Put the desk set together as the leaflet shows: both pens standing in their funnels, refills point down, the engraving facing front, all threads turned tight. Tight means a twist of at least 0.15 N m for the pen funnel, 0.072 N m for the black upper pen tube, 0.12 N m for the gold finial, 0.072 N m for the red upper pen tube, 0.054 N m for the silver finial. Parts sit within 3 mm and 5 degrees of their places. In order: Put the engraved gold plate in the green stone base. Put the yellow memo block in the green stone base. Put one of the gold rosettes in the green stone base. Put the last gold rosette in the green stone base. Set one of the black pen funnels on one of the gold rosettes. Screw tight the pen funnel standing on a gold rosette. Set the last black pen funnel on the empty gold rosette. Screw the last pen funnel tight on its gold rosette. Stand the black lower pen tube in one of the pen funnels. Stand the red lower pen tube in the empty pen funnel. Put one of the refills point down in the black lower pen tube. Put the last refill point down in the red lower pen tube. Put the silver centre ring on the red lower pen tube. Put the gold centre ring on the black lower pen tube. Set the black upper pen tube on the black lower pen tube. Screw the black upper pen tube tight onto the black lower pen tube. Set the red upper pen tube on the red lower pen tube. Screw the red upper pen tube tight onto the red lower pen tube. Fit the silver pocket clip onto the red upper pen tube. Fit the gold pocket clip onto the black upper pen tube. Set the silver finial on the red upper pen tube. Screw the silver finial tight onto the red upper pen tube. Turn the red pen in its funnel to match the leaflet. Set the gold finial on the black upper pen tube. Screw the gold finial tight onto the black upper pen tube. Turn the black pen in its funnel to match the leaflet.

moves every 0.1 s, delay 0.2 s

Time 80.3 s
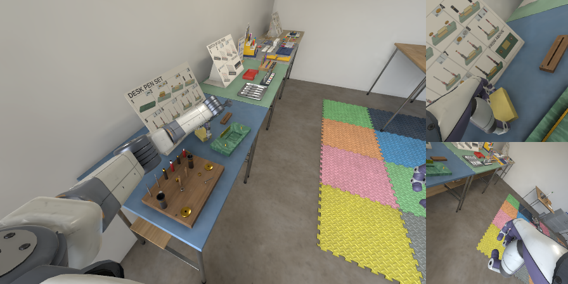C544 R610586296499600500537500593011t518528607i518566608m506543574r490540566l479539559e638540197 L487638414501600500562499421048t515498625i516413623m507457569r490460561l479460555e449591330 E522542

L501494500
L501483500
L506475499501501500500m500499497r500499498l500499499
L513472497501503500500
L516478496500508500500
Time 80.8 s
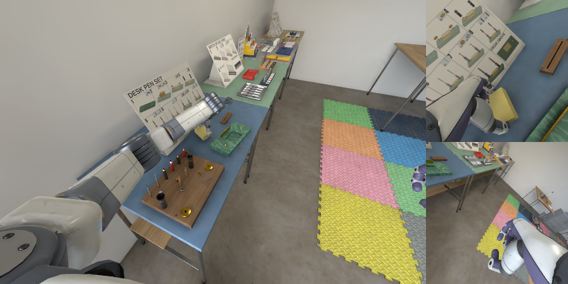C544 R610586296499600500537500593011t518528607i518566608m506543574r490541566l479539559e638540197 L488632414501600500561500421048t515498625i515413622m507456565r490459558l479460552e448589331 E522542

L514488497499514501500m500499499r499499499l500499499
L513495498500517500500
L514497497500518500500
L517497496500519500500
L520498496500519500500e495498500
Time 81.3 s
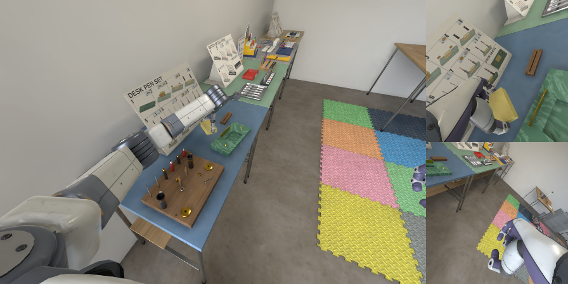C544 R610586296499600500537500593011t518528607i518566608m506543574r490541566l479539559e638540197 L496625412500600500540500408049t515498625i515413622m507455563r490458556l478458551e447588331 E522542

L521499496500518499500
L521498496500518499500
L521498496500518500500
L521499496500518500500
L521499496500518499500
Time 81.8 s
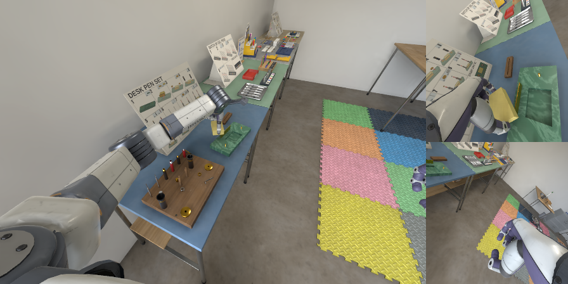C544 R610586296499600500537500593011t518528607i518566608m506543574r490541566l479539559e638540197 L507625410500600500507500400049t515498625i515413622m507455563r490458556l478458551e446588331 E522542

L519499496500519499500
L517499496500519500500
L515499497500518500500
L513499498500518499500
L511500498500518499500
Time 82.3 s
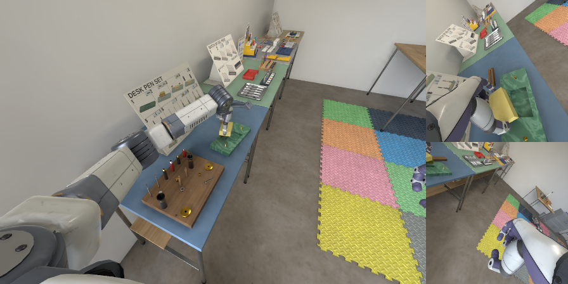C544 R610586296499600500537500593011t518528607i518566608m506543574r490541566l479539559e638540197 L517624408500600500472500404049t515498625i515413622m507455563r490458556l478458551e448588331 E522542

L513502497500516500500
L518504496500513500500
L517506496500510500500
L509507498500507500500
L502505499500504499500
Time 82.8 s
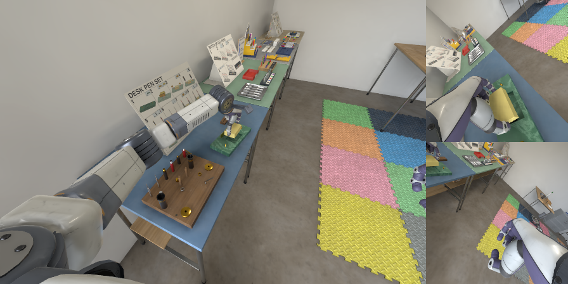C544 R610586296499600500537500593011t518528607i518566608m506543574r490540566l479539559e638540197 L525626407500600499447499415049t515498625i515413622m507455563r490458556l478458551e451587332 E522542

L499502500
hold
hold
hold
hold
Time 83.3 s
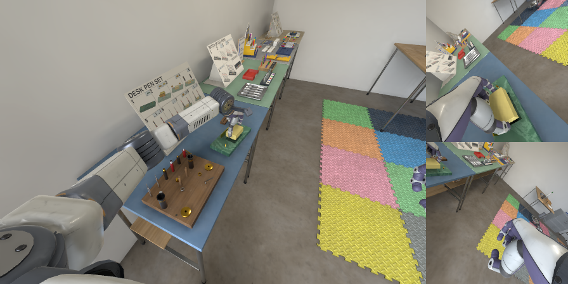C544 R610586296499600500537500593011t518528607i518566608m506543574r490540566l479539559e638540197 L525628407501600499444500417049t515498625i515413622m507455563r490458556l478458551e451588331 E522542

hold
Lt500475498i502523497r500499499
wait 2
L500504500503500502500
L500508500507501504500
L500509499507501504500e495503499
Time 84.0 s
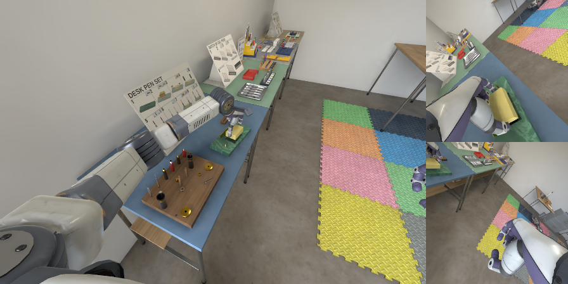C544 R610586296499600500537500593011t518528607i518566608m506543574r490541566l479539559e638540197 L525628407500600500444500417049t514498624i515413622m507455563r490457556l478458551e451588331 E522542

L500507499505501503500
L501503500503500502500
hold
hold
hold
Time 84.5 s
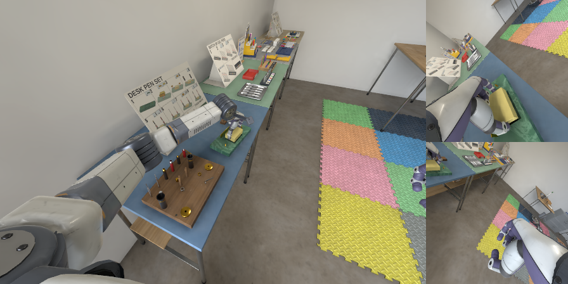C544 R610586296499600500537500593011t518528607i518566608m506543574r490541566l479539559e638540197 L525631407495599509443505418049t514498624i515413622m507455563r490457556l478458551e450589331 E522542

L500501500
L500502500t502476499
L500503499
L500502498
L500501498498500499500
L500501499496500498500
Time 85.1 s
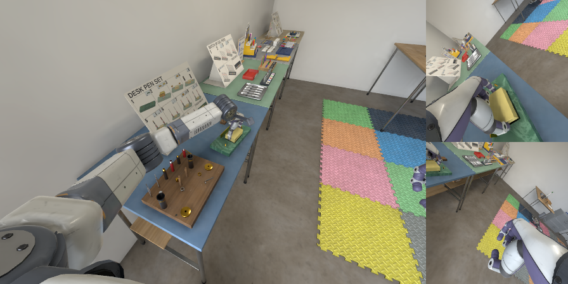C544 R610586296499600500537500593011t518528607i518566608m506543574r490540566l479539559e638540197 L526632407495599509443504418049t515498624i515413622m507455563r490457556l478458551e450590331 E522542

L500501500495500498500
L499502500495500498500
L499502500495500498500
L499503501495500498500
L499503501
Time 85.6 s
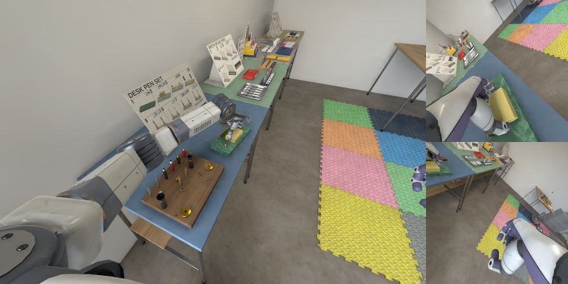C544 R610586296499600500537500593011t518528607i518566608m506543574r490541566l479539559e638540197 L525633406498600502444500417049t515497624i515413622m507455563r490457556l478458551e451589331 E522542

L500503500
L500504500
L500504501
L500503501
hold
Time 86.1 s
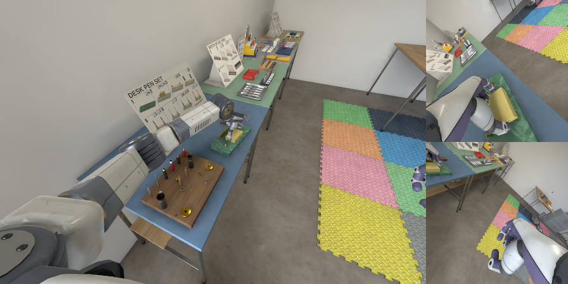C544 R610586296499600500537500593011t518528607i518566608m506543574r490540566l479539559e638540197 L525634407499600498444498417049t515498624i515413622m507455563r490457556l478458551e452589331 E522542

hold
L499500499500501500500
L499500498500502500500
L498500497500503500500
L497500495500504500500
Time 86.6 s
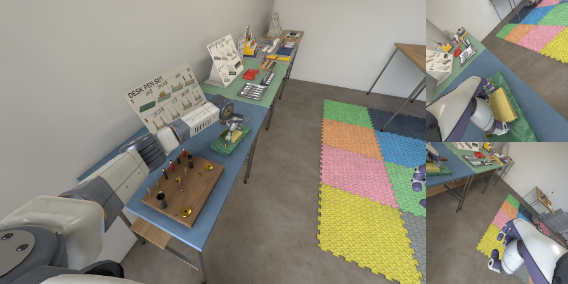C544 R610586296499600500537500593011t518528607i518566608m506543574r490541566l479539559e638540197 L525635407499600498443498418049t515498624i515413622m507455563r490457556l478458551e452590331 E522542

L496500493499505500500
L495500491499506500500t499479499
L495500490500508500500
L494500489500508500500
L493501489499508500500t497482499i505528498
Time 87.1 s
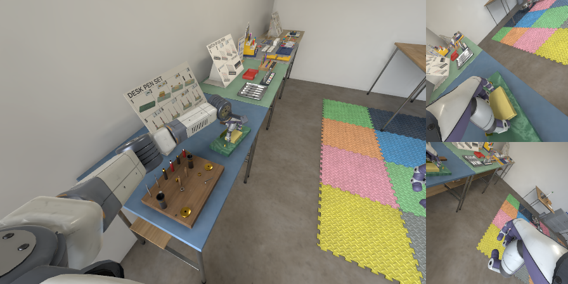C544 R610586295499600500537500593011t518528607i518566608m506543574r490540566l479539559e637540197 L524635404500600499436499423047t517494625i513409622m507455563r490457556l478458551e448591330 E522542

L493501488499509501500
L494501488499509501500
L494501489499508500500t495484498i505530497
L495501491499507500500
L495502492499506501500
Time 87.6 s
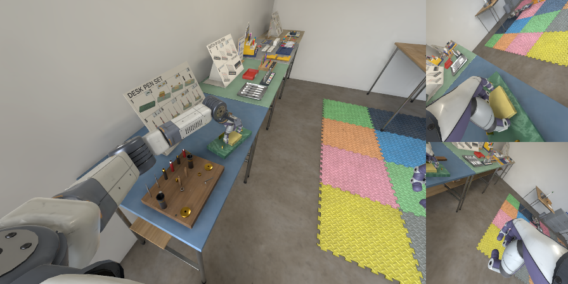C544 R610586295499600500537500593011t518528607i518566608m506543574r490540566l479539559e637540197 L522635400500600499426499432046t518492625i513407622m507455563r490457556l478458551e443592329 E522542

L495501493499505501500
L496501494499504501500t494484499
hold
L498501497499501501500
L499501500499498501500
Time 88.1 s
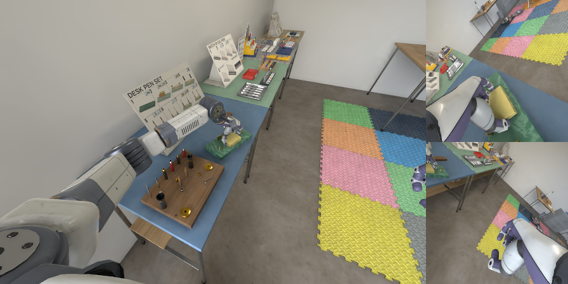C544 R610586295499600500537500593011t518528607i518566608m506543574r490541566l479539559e637540197 L521635398500600499422499437047t517493624i514408622m507455563r490457556l478458551e442592329 E522542

L501501503500495500500
L500501502500496500500t494481499i503527498
L499500501
hold
Lt497478499
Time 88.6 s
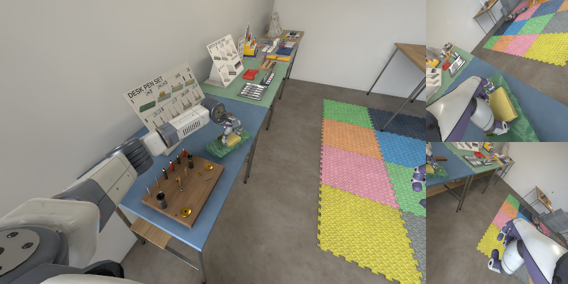C544 R610586296499600500537500593011t518528607i518566608m506543574r490541566l479539559e638540197 L521635399500600498426499433048t514497624i516412622m507455563r490457556l478458551e443593329 E522542

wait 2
Lt498488500i501512500
Lt499500500i500501500
Lt500502500i500498503
Lt499504500i500496503
Lt500507500i500493503m500501503r500501502l500501501
Lt501505500i500494501m500501507r500502506l501503503
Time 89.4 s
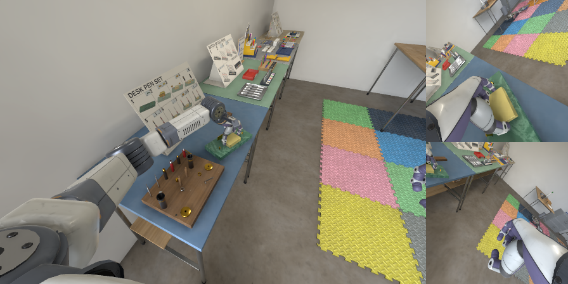C544 R610586296499600500537500593011t518528607i518566608m506543574r490540566l479539559e638540197 L521635399499600498426498433052t514499624i516409624m507455563r490457556l478458551e443592329 E522542

Lm500502507r500501504l500501504
Lm500501507r500501503l500501503
Lm500500505r500501505l500499504
Lr500501505l501501505
hold
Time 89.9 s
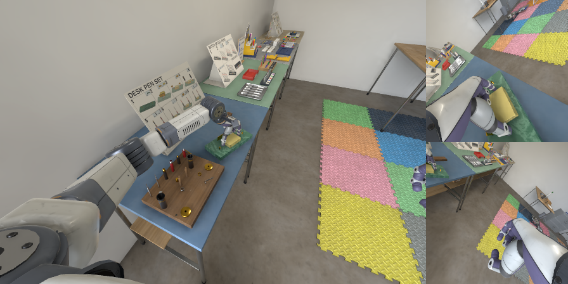C544 R610586296499600500537500593011t518528607i518566608m506543574r490540566l479539559e638540197 L521635399499600498426498433060t515504624i516403626m507457571r490459560l478460555e443592329 E522542

Lm500500501r500500502
hold
L500494499
L500483499
L493475494499500502500
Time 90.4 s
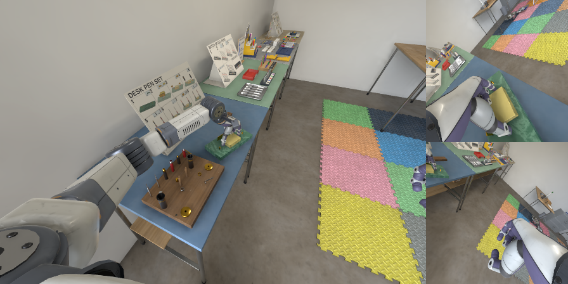C544 R610586296499600500537500593011t518528607i518566608m506543574r490540566l479539559e638540197 L521635399499600498426498433060t515504624i516403626m507457574r490460566l479461559e443592329 E522542

L481475483497502504500e479488502
L472476473495504505500t500492499i499509497e469489499
L466477467494505506500t500488493i500511494e466490497
L465478466494505507500t500488491i500511491e468490496
L465478465494505507500t501487484i501512484e468488495
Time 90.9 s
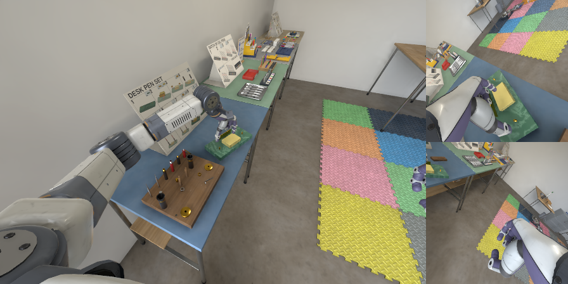C544 R610586296499600500537500593011t518528607i518566608m506543574r490541566l479539559e638540197 L510621388492599493423490437048t515497623i515411624m507457574r490460566l479461559e431587329 E522542

L465478465494505507500t501489487i501510487
L464477465494505508500t499495498i500503500
L464477465494505508500t500497497i500501498
L465477466494505507500i500501498
L468479469495504507500
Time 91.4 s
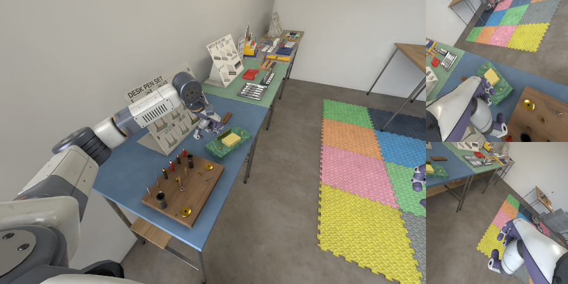C544 R610586296499600500537500593011t518528607i518566608m506543574r490540566l479539559e638540197 L491609369478597486420474445029t516484611i516422613m507457574r490460566l479461559e414580325 E522542

L472482472495504507500t500499498
L478486478496503505500
L484490484497502504500
L490494490
L496497496
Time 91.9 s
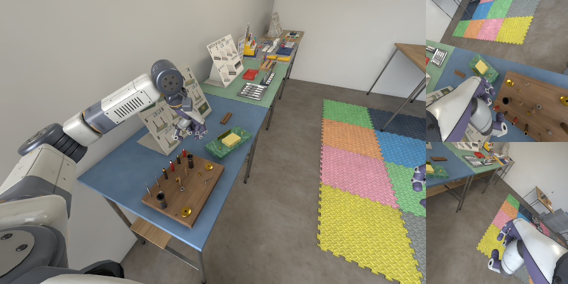C544 R610586296499600500537500593011t518528607i518566608m506543574r490541566l479539559e638540197 L477600356468593481421462452026t516481607i516424608m507457574r490460566l479461559e404575321 E522542

hold
L500500501499501500500
hold
hold
hold
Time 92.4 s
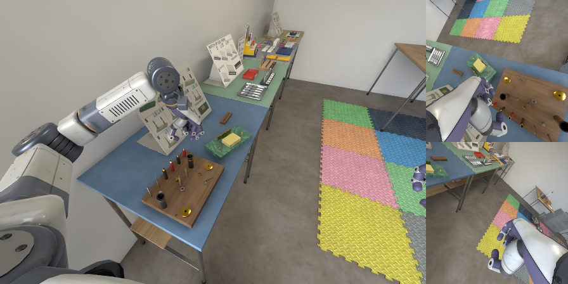C544 R610586296499600500537500593011t518528607i518566608m506543574r490541566l479539559e638540197 L476599355467592480420461454026t516481606i516424608m507457574r490460566l479461559e404575321 E522542

hold
L501502496501503499500
L501505492501508498500
L500508488501512498500
L500509486501515497500
L500510484501517496500
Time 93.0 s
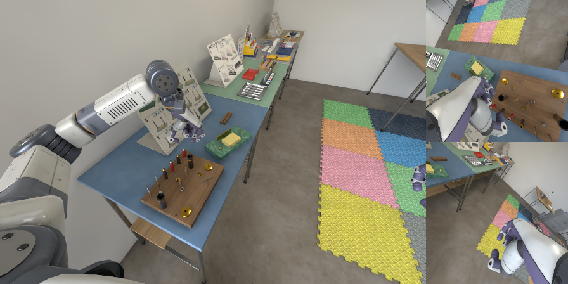C544 R610586296499600500537500593011t518528607i518566608m506543574r490541566l479539559e638540197 L476601352467593484416463460026t516481606i516424608m507457574r490460566l479461559e403575320 E522542

L500511483501518496500
L500512483501518496500
L500511483501517495500
L500511483500518495500
L500512484500518496500
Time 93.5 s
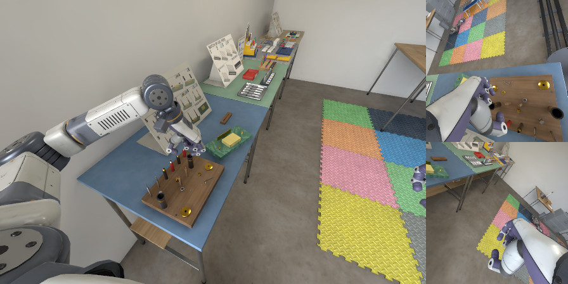C544 R610586296499600500537500593011t518528607i518566608m506543574r490540566l479539559e638540197 L476607344470595496405470488026t516481606i516424608m507457574r490460566l479461559e397577315 E522542

L501512484499518496500
L500511484499518496500
L500511484499518496500
L500511483499518496500e494499494
L500511484498517496500
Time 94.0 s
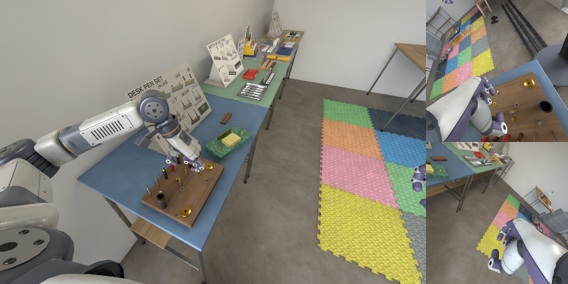C544 R610586296499600500537500593011t518528607i518566608m506543574r490540566l479539559e638540197 L477613335479598505405478524026t516481606i516424608m507457574r490460566l479461559e392579310 E522542

L500512484498518496500
L500512484498518496500
L500511484497518496500
L500511484497518496500
L500511484497518497500
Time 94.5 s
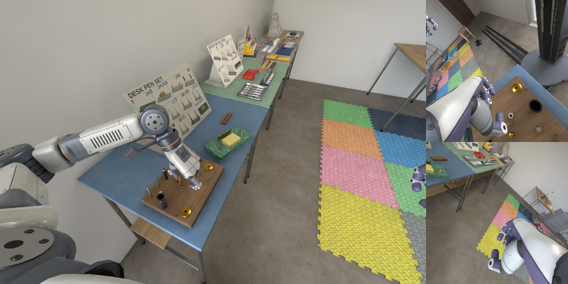C544 R610586296499600500537500593011t518528607i518566608m506543574r490540566l479539559e638540197 L477620326489599507418487555026t516481606i516424608m507457574r490460566l479461559e391580308 E522542

L500511485497518497500
L500512485497518497500
L501512485497518497500
L501511485497517498500
L500509487497515498500
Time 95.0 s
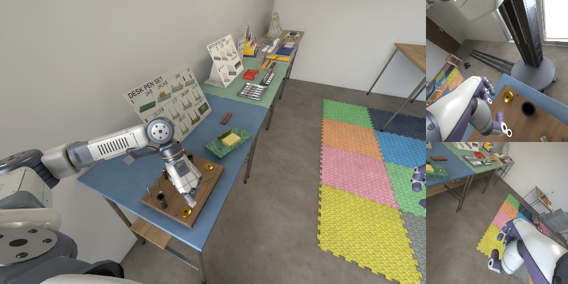C544 R610586296499600500537500593011t518528607i518566608m506543574r490541566l479539559e638540197 L478626318496600505438494578026t516481606i516424608m507457574r490460566l479461559e392584308 E522542

L500508489497513499500
L500506492497509499500
L501504495498506499500
L500502498499503500500
hold
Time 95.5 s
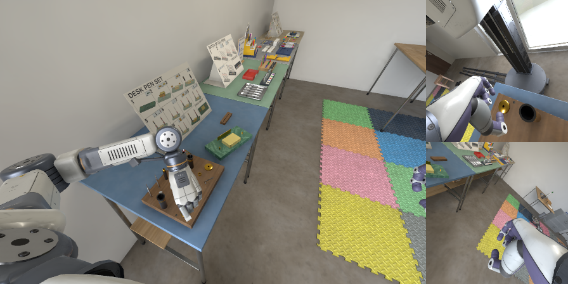C544 R610586296499600500537500593011t518528607i518566608m506543574r490541566l479539559e638540197 L478630312500600500458500591026t516481606i516424608m507457574r490460566l479461559e396588309 E522542

hold
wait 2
L500506500
L500512499
L500515499
L500516500501501500500
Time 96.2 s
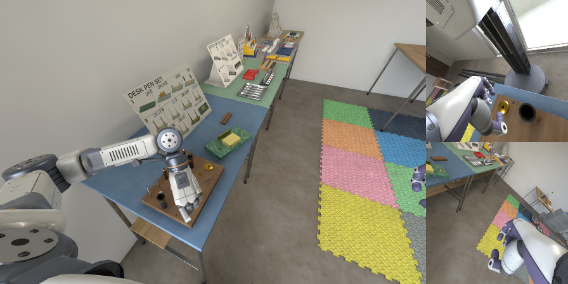C544 R610586296499600500537500593011t518528607i518566608m506543574r490540566l479539559e638540197 L478631312500600500460500591026t516481606i516424608m507457574r490460566l479461559e396589309 E522542

L500514500
L500510500500500500500
L500506500
hold
hold
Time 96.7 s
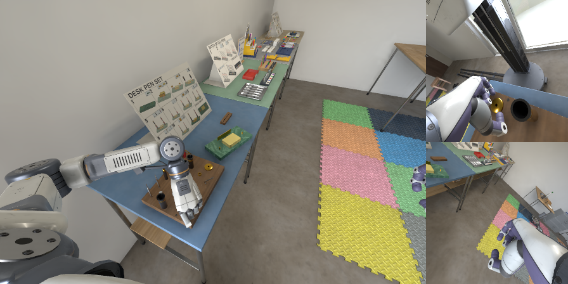C544 R610586296499600500537500593011t518528607i518566608m506543574r490541566l479539559e638540197 L478639312500600500460500592026t516481606i516424608m507457574r490460566l479461559e397592308 E522542

Lt501495500i501506500
Lt500496500i500501500
Lt500496499i501505499m500500499r500499499l500500499
Lt500498500i500505500m500500501r500499500l500500501
Li500505500
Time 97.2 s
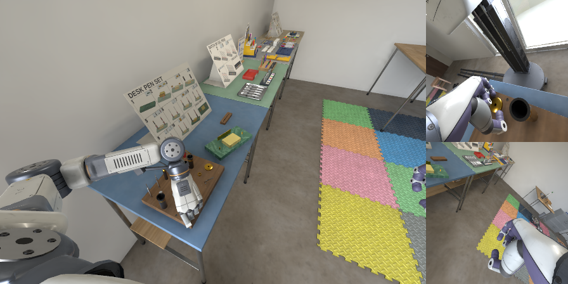C544 R610586296499600500537500593011t518528607i518566608m506543574r490540566l479539559e638540197 L478639312500600500460500592021t517478606i517427608m507457574r490460566l479461559e397592308 E522542

Li500504500m500500501r500500501l500500501
Lt500497500i500503500
Lt501497500i500501500
Lt500498499i500503499m500500499r500500499l501500499
Lt500494498i501507497m500500497r500500497l501500497
Lt500490496i502511495
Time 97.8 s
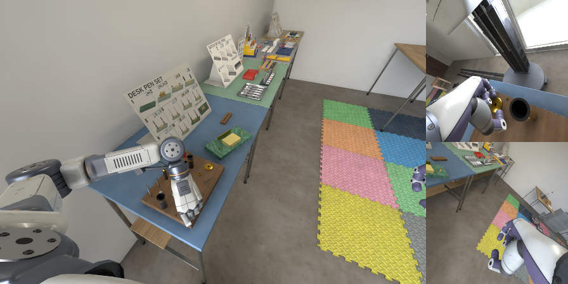C544 R610586296499600500537500593011t518528607i518566608m506543574r490540566l479539559e638540197 L478639312500600500460500592017t517476607i517432608m507457574r490460566l478461560e397592308 E522542

Lm500500497r500500497
Lt501488496i502512495m500500497r500500497l501499497
Lm500500497
Lm500500497r500500497
Lm500500497r500500497l500500498
